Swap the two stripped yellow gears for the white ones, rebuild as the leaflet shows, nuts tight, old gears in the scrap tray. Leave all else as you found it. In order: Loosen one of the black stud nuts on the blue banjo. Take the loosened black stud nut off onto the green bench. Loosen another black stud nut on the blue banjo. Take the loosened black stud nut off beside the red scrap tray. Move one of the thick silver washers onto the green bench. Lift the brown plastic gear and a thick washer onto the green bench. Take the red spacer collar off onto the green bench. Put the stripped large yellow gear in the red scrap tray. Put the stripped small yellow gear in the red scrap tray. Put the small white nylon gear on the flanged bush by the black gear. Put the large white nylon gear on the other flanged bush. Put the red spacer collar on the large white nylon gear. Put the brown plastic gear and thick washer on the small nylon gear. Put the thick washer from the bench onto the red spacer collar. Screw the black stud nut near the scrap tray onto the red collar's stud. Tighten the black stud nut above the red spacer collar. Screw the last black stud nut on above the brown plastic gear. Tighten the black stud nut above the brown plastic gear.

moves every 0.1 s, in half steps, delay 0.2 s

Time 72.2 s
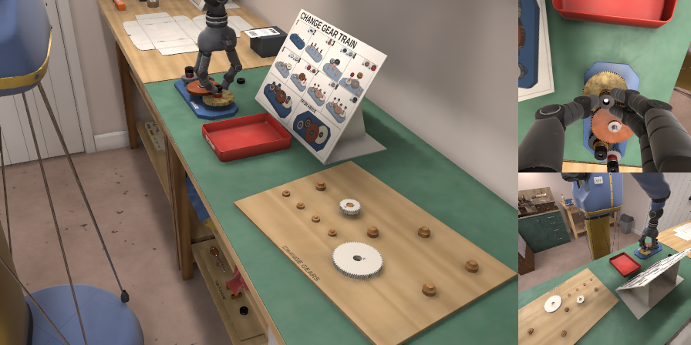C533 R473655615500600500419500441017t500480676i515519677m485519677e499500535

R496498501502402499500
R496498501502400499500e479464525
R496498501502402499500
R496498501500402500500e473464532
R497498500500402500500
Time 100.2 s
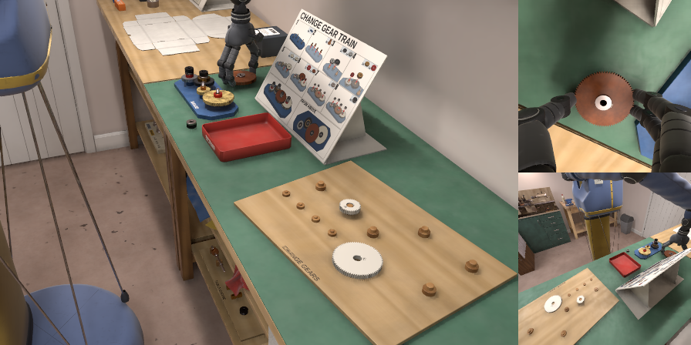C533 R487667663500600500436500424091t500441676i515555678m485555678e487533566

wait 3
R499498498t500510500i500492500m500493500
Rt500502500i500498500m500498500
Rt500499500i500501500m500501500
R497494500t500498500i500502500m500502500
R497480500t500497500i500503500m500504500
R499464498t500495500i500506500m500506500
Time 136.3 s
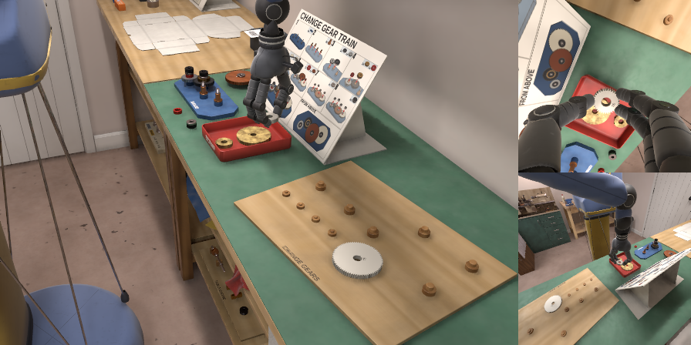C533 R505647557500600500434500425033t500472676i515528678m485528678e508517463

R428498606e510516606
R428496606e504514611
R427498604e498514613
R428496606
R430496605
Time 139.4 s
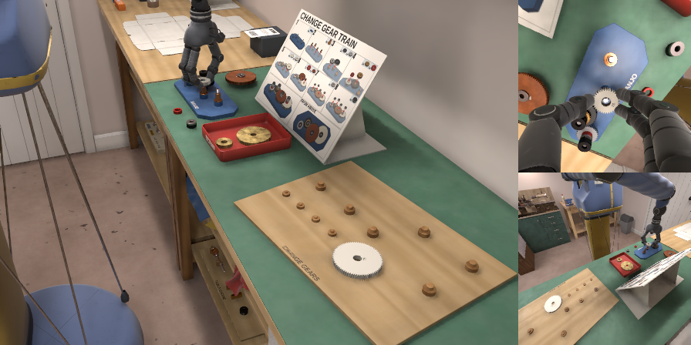C533 R460656627500600500433500426033t500472676i515528678m485528678e502531537

hold
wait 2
R498500501
R498502501
R497504500
R497506500
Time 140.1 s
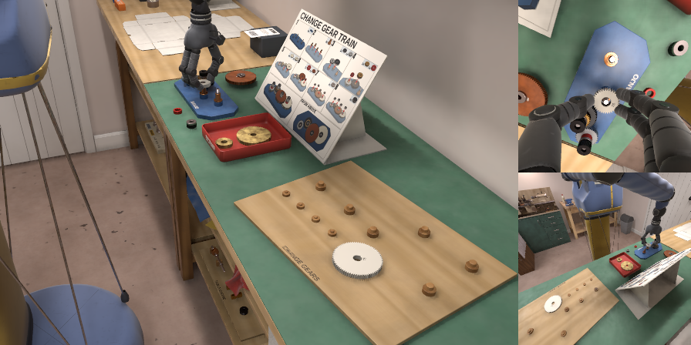C533 R461657627500600500433500426033t500472676i515528678m485528678e502532537

R498508501
R498510501
R497510500
R496508501
R496508501
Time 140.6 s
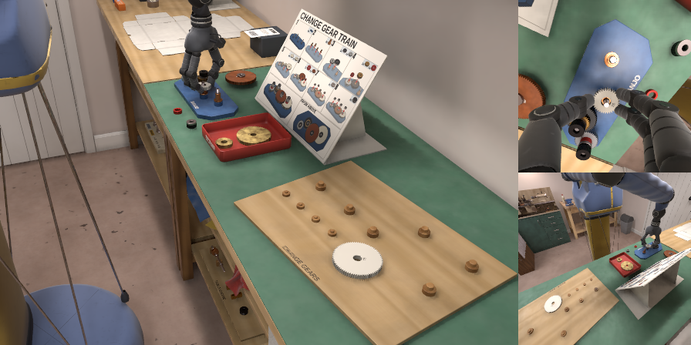C533 R461660627500600500433500426033t500472676i515528678m485528678e502534537

R498510501
R498510501
R498508501
R498506501
R498498501
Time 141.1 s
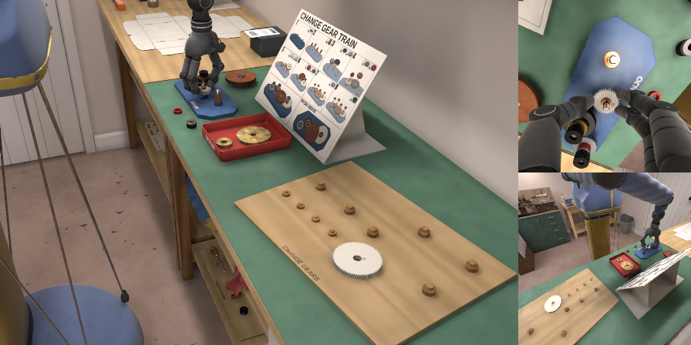C533 R461663627500600500433500426033t500472676i515528678m485528678e502536537

hold
hold
hold
hold
hold
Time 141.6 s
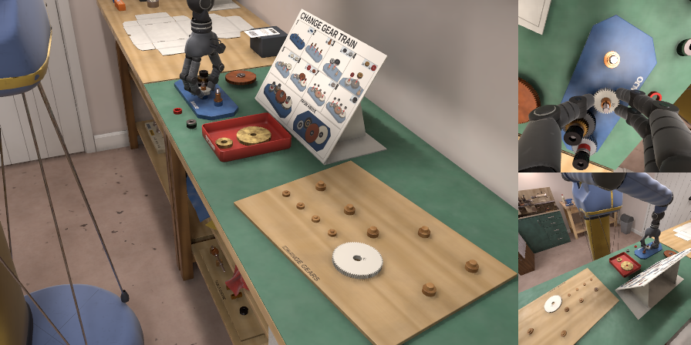C533 R461663627500600500433500426033t500472676i515528677m485528678e502536537

R497498502499500498500t500511496i500492498m500490497
R497498502497500500500t500505499i500496500m500496499
Rt500499500i500501500m500501500
Rt500498500i500502500m500502500
R498490501t500497500i500503500m500503500
R498480501t500496500i500504500m500504500
R497468500t500491500i500509500m500509500
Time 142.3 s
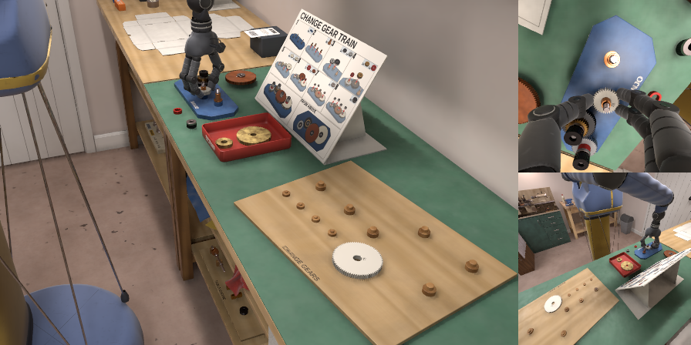C533 R461663627500600499433499426038t500470676i515530678m485530678e501535538

R496458501t500483500i500517500m500516500
R496452501t500477500i500523500m500522500
R499452498t500475500i500525500m500525500e500446497
R508460484498504501500i500517500e502432489
R517468465498508501500e510452466
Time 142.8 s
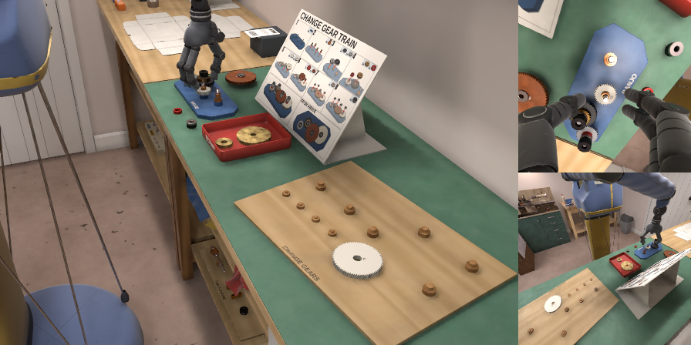C533 R460652627500600499433500426080t500448677i515551678m485550678e502526537

R530482436500512500500e521480433
R542492415500516500500e530494405
R551496399500520500500e529498390
R554498390498522501500e527498377
R555498389498522501500e520498377
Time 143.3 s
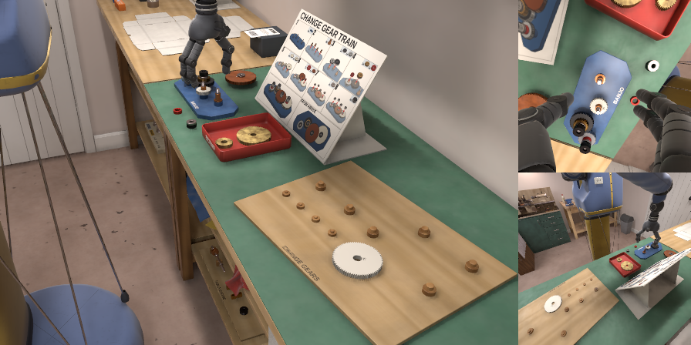C533 R469647611500600500425500434106t500435677i515563678m485563678e507518517

R555498391498522501500e515498373
R555496391499520498500e507498377
R554498390499520498500e501496376
R555498389498522501500
R555498389498522501500
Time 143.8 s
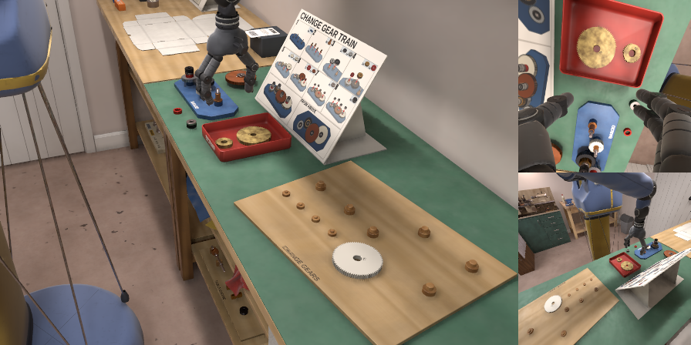C533 R484647579500600500413500451106t500435677i515563678m485563678e510517482

R555498389497522500500
R556496390499520498500e475494387
R555496391499520498500
R555496391499522498500
R555498389497522500500e462502389
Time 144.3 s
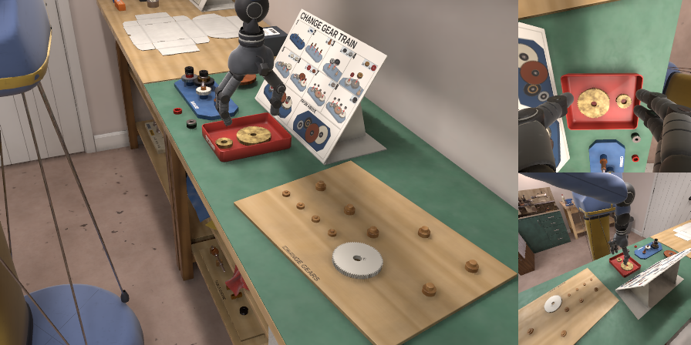C533 R500647547499600500405499470106t500435677i515563678m485563678e503516447

R555498389498522501500e458498397
R556496390499522498500e455512400
R555496391499520498500e453522404
R554498390499520498500e451518412
R556496390499522498500e450510417
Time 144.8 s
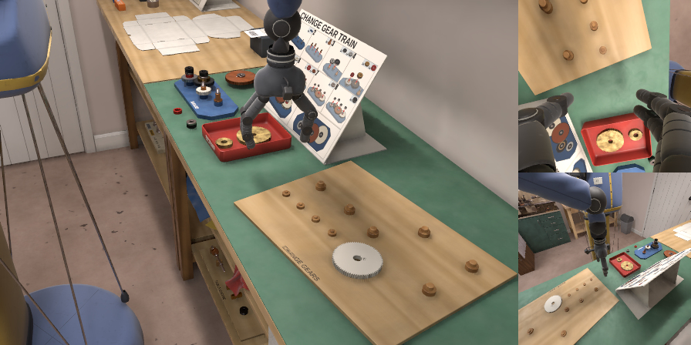C533 R515646515499600500400499490106t500435677i515563678m485563678e491518418

R556496390499522498500e452510426
R554496390497522500500e455508438
R555496389497522500500e457506444
R555496389499520498500e459504450
R556496390499520498500
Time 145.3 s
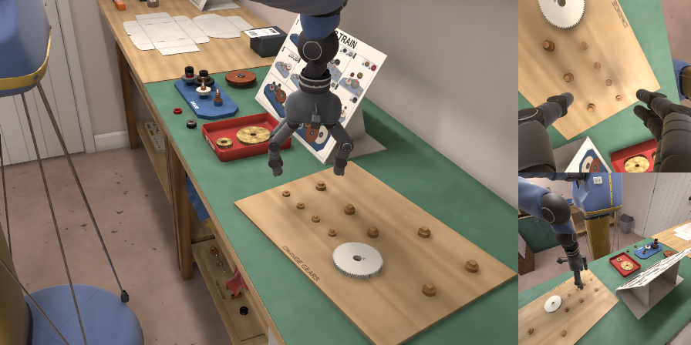C533 R530646484499600500401499511106t500435677i515563678m485563678e477520398

R554496394499522498500
R547496402499520498500
R541500414499516498500e480508480
R534514434499514498500e493506493
R525530452498514497500
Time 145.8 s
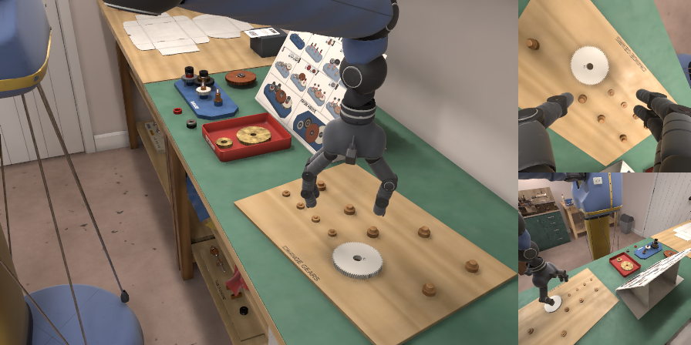C533 R545646454499600501405498530106t500435677i515563678m485563678e468521388

R513538473496510498500
R503536488499506498500
R499526498499504498500
R496514501
R497506502
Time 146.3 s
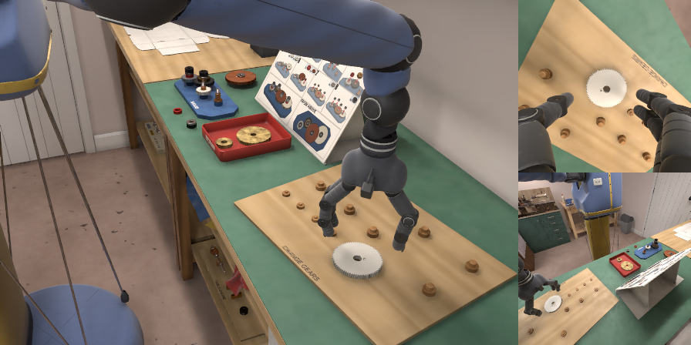C533 R550656444499600500408499539106t500435677i515563678m485563678e469525388

hold
hold
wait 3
R497494502
hold
R497494502
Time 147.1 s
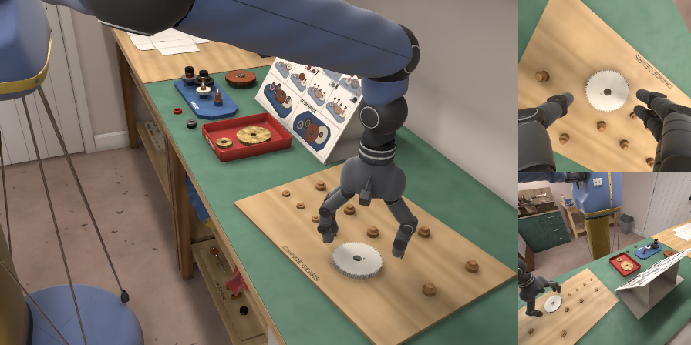C533 R550657444500600500408500540106t500435677i515563678m485563678e469525389

hold
hold
R494508502
R490520503
R490524503
R490522503
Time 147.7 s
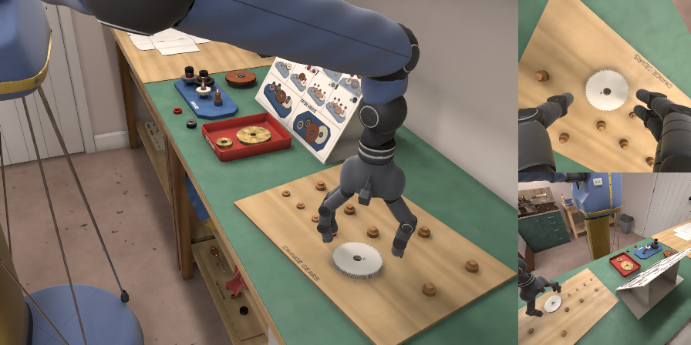C533 R549659444499600500408500540106t500435677i515563678m485563678e469526389

R491520501
R494514502
R497506502
hold
hold
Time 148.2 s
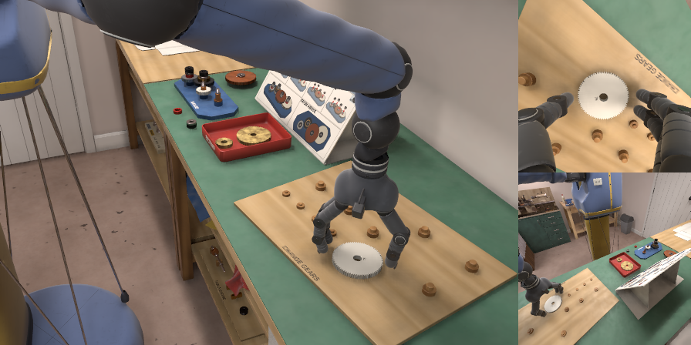C533 R548665445499600500408500540106t500435677i515563678m485563678e469529389

hold
R496500501501500502500
R496502501
R497504500
R497506500
R497506502
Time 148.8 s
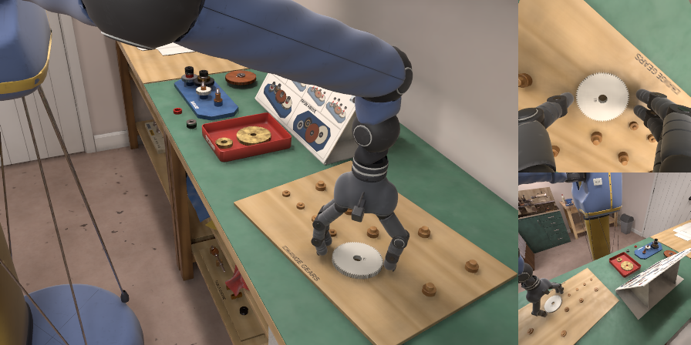C533 R547666444499600500408499540106t500435677i515563678m485563678e470529389

R497504502
R498496501
hold
hold
hold
hold
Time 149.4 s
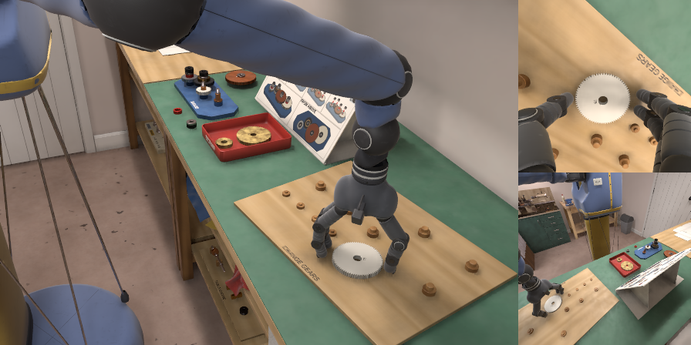C533 R547667444499600500408499540106t500435677i515564678m485563678e470530389

R497496502
Rt500507500i500495500m500495500
R497500502t500514500i500488500m500488500
R497502502500500497500i500488500m500488500
Ri500489500m500490500
Rt500493500i500499500m500494500
Rt500494500m500499500
R499502498500500500500t500499500i500497500m500498500
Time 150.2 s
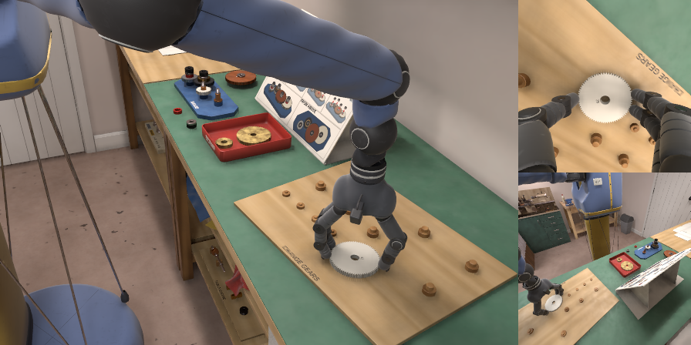C533 R547667445500600501408500540087t500445677i515554678m485554678e469530389

R499498488t500508500i500492500m500493500
R500496476499498498500t500511500i500490500m500490500
R501496460499494498500i500491500
R503496446500492500500t500511500i500491500m500490500
R506496434500492500500
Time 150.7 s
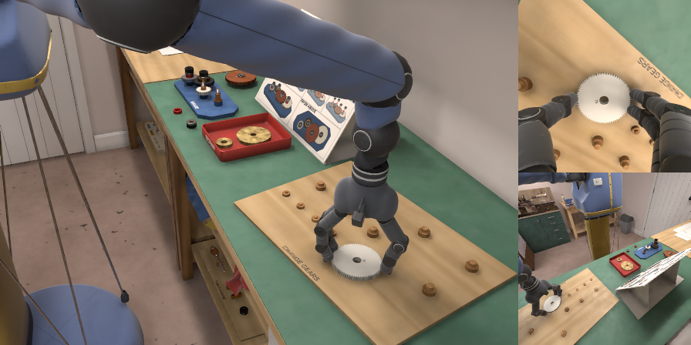C533 R548667441499600500408499539086t500443677i515551678m485551678e467530387

R507496424499490498500
R506496419499488498500m500491499e480498480
R506496419499490498500e484496485
R507498424499490498500
R507498431499490498500e487514489
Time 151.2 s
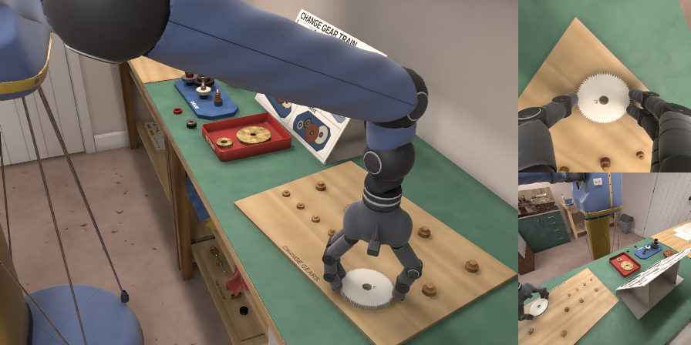C533 R549667420499600501404499529085t500443677i515550678m485550678e461529381

R505496439499492498500e488520487
R503496446499494498500e490518490
R501498457e498508497
R501498467
R500496476
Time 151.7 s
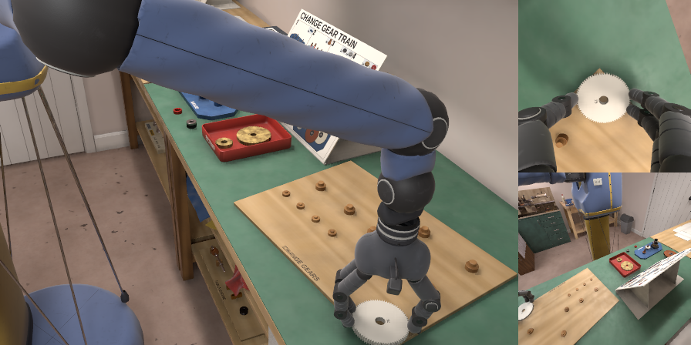C533 R551667403499600501402499522085t500443677i515550678m485550678e457532378

R499496486
R498498494
hold
hold
R498502501t500509499i500493499m500492499
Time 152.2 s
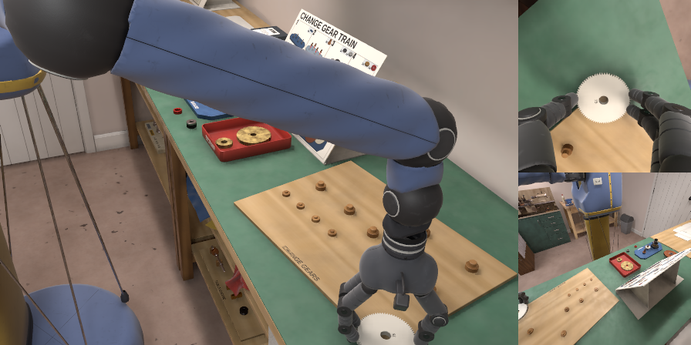C533 R552667398500600501403499522085t500443677i515550678m485550678e456532377

R498508501t500508500i500494500m500494500
R497510500t500506500i500495500m500495500
R496512501t500505500i500496500
Rm500495500
Rt500505500i500496500m500496500
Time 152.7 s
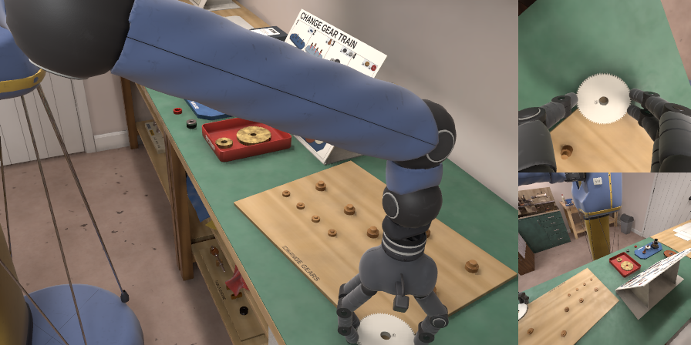C533 R552668398500600500403500522086t500442677i515551678m485551678e456533377

R497500502i500497500
Rt500504500
Rt500506500i500496500m500495500
R498494501t500511500i500493500m500492500
R498484501t500516499i500489499m500488499
R497472502t500516499i500488499m500487499
R497460502
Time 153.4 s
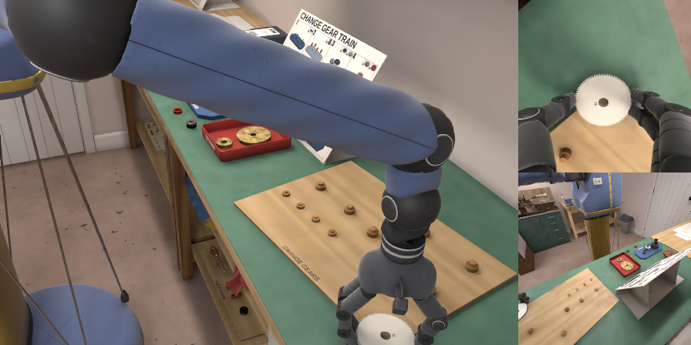C533 R552669398500600500402500522086t500443677i515551678m485551678e456533377

R495452504500498500500
R494444509
R488432528500498500500
R479426550498498501500
R465444582500496503500e501482502
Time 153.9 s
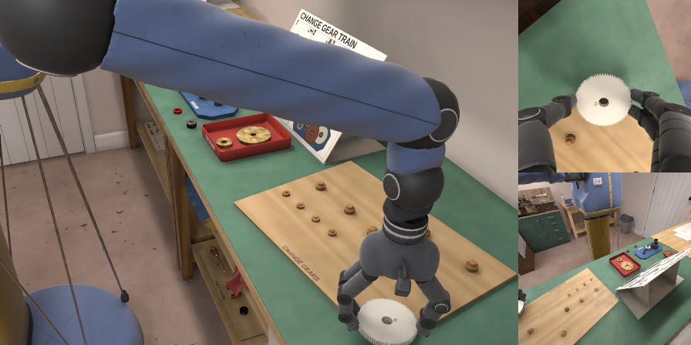C533 R551657399500600501402500521085t500443676i515550678m485551678e452529374

R456468610501496502500e513488511
R453484623501496502500e517496513
R449494623501496502500e523498518
R449500623501496502500e528500522
R449498623501496502500e534498527
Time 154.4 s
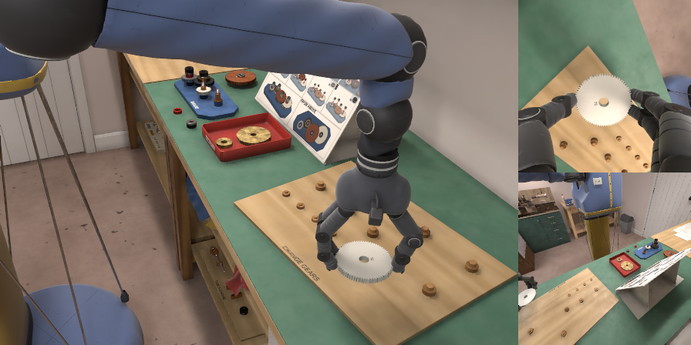C533 R541647425500600500402500518085t500443676i515550678m485551678e453526375

R449498623501496502500e541496532
R449498623501496502500e543498538
R449498623501496502500e546496540
R449498623501496502500e551502550
R451494624501496502500e556496553
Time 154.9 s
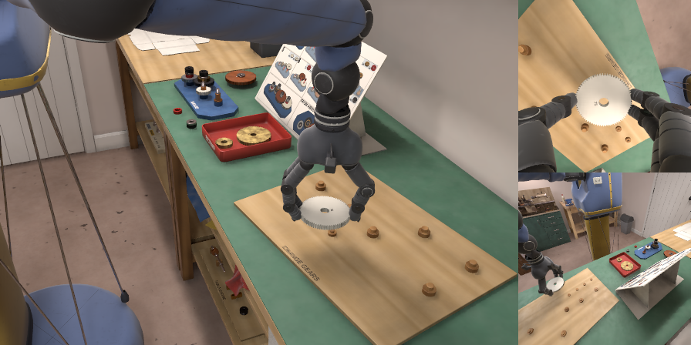C533 R529647459500600499401500514085t500443676i515550678m485551678e464525384

R447498622501496502500e556504561
R449496623503496500500e557494565
R449500621501496502500
R451494624501496502500
R447498622501494502500e557506582
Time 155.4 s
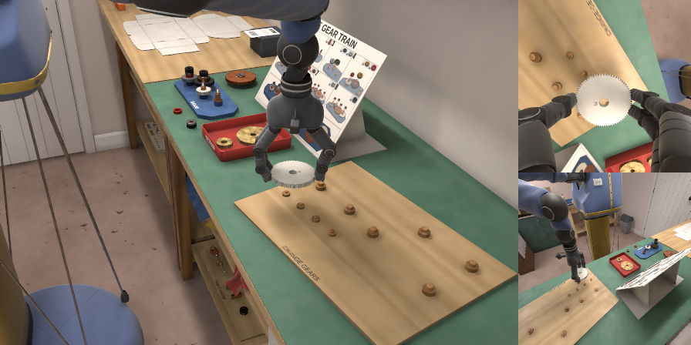C533 R516647493500600499401500511085t500443676i515550678m485551678e481523403

R451496620e554502589
R450496622503496500500e553502597
R450496622501496502500e551506601
R449498621501496502500e547506609
R449498621501496502500e542504613
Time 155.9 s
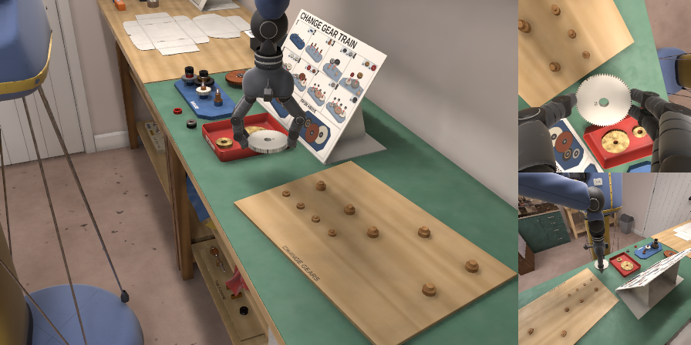C533 R504647527500600500400500507085t500443676i515550678m485551678e498523431

R451496620503496500500e534510611
R449496621502496499500e530514617
R449496621500496500500e526510624
R450496622501496502500e517508626
R449498621501496502500e510512623
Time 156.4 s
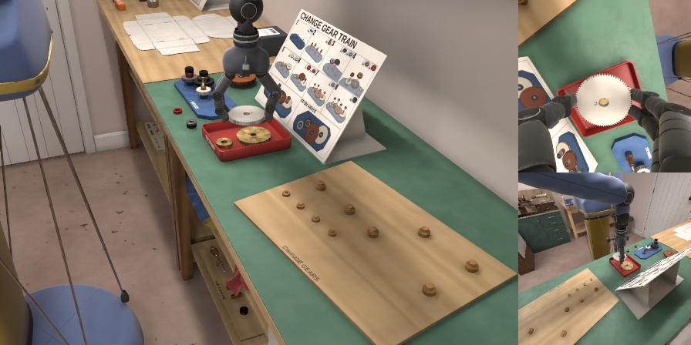C533 R491647561500600500400500503085t500443676i515550678m485551678e509524467

R449496618502496499500e505510620
R451496617502496499500e497502623
R452500608500496500500e490476623
R458496599502496499500e485472609
R465496585503496500500e485492585
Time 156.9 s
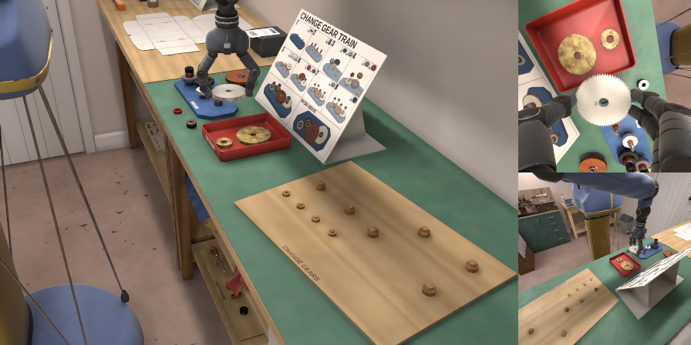C533 R478647594499600499400499499085t500443676i515550678m485551678e509523503

R470502568
R481512546
R489526525502498499500
R494524512
R496516505
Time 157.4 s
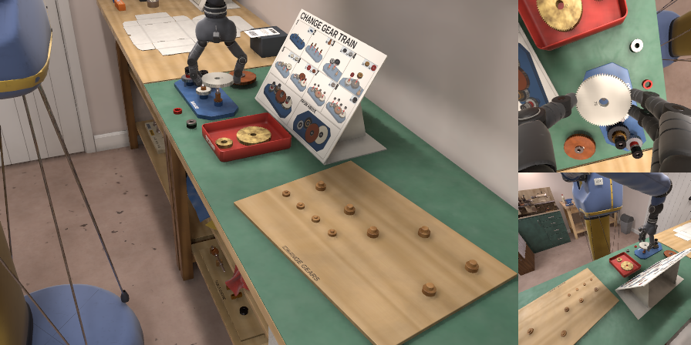C533 R471649613499600500400499497085t500443676i515550678m485551678e507524521

hold
R497500500
hold
hold
hold
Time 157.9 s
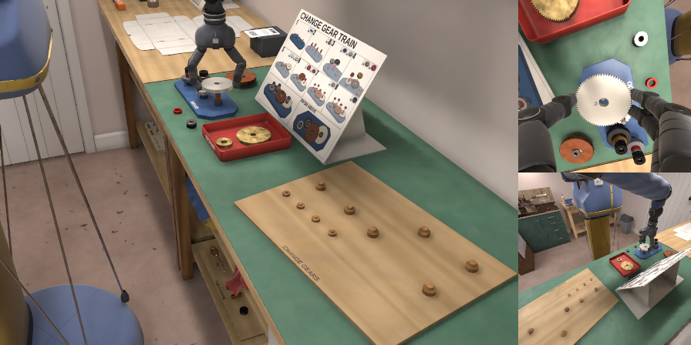C533 R471653614500600500400500496085t500443676i515550678m485551678e507526521

hold
hold
R497500500
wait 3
R498500504
R498502504
R500508503
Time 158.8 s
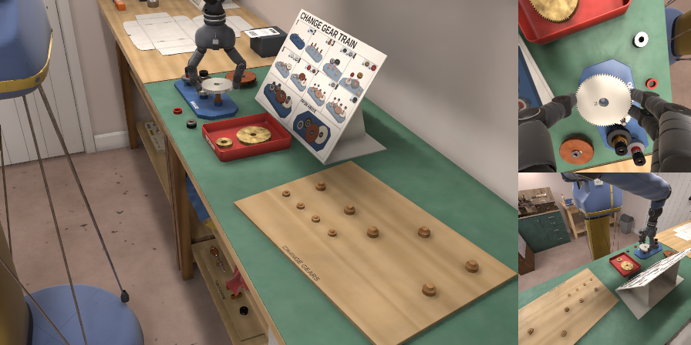C533 R471653614500600500400500496085t500443676i515550678m485551678e507527521

R498514501
R498514501
R497510502500500500500
R497504502
R497502502
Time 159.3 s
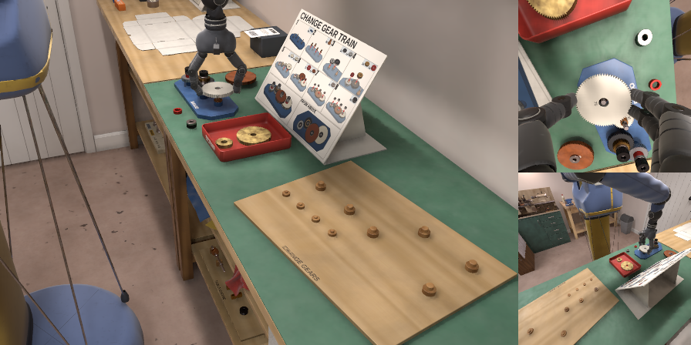C533 R471657614499600500400499496085t500443676i515550678m485551678e507529522

hold
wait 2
R498498501
R498500501
R498504501
R497506502
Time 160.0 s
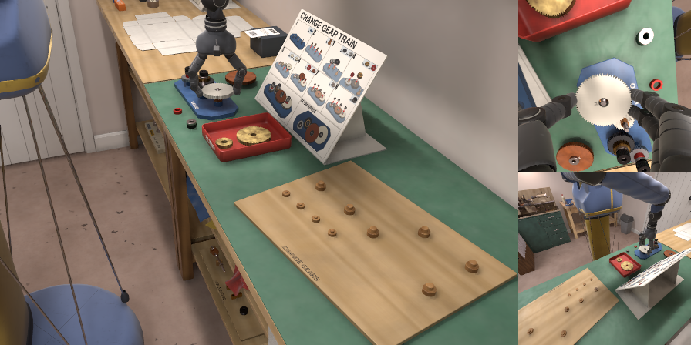C533 R472658614499600500400499496085t500443676i515550678m485551678e507530522

R497508502
R498508501
R497508500
R497508500
R498508501
